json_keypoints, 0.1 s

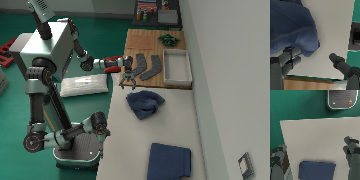R 399 -407 254, 0 0 -100, 0 100 0, 126, tips 0 -75 146, 12 74 147, -12 74 147. L 485 171 106, 0 -25 -97, -100 -5 1, 64, tips 0 41 146, 12 -39 147, -12 -39 147. Base. Camera 602 -953 1336, -4 67 -74, 100 7 1
{"right": {"points": [399.2, -407.5, 374.3, 398.9, -480.4, 254.2, 398.8, -334.3, 254.4], "thumb": [0.0, -74.9, 145.6], "index": [11.5, 73.6, 146.7], "middle": [-11.5, 73.6, 146.7]}, "left": {"points": [484.3, 201.0, 222.5, 442.8, 168.6, 106.8, 526.5, 173.1, 105.9], "thumb": [0.0, 41.5, 145.8], "index": [11.5, -39.4, 146.7], "middle": [-11.5, -39.4, 146.7]}, "base": [0.0, 0.0, 0.000]}

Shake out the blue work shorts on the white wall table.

{"right": {"points": [399.1, -407.3, 374.4, 398.9, -480.3, 254.3, 398.9, -334.2, 254.4]}, "left": {"points": [483.2, 199.3, 216.5, 441.3, 167.9, 100.7, 525.0, 168.6, 100.4], "index": [11.5, -39.8, 146.7], "middle": [-11.5, -39.8, 146.7]}, "base": [0.0, -0.1, 0.000]}
